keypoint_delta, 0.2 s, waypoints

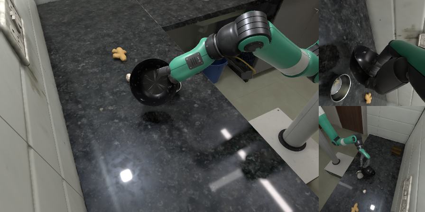R 34 460 516, -29 69 66, -87 9 -48, 0, tips 24 46 154, 33 63 155, 5 67 154. Camera 615, -2 77 63, 100 2 0

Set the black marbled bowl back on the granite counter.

R481491473492521471492517471t504532487i496478489m501490495
